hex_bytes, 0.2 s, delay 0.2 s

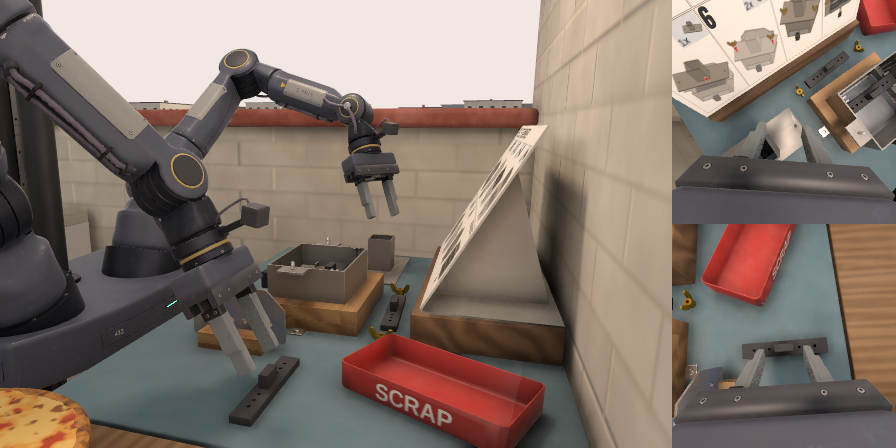R -94 264 548, 45 88 -13, -29 0 -96, 54. L 96 172 1001, 25 89 -38, -84 0 -55, 50. Camera 1154, 0 20 98, 100 -1 0

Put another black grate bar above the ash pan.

8028038447FF7F87FEE018008008008008008008B9
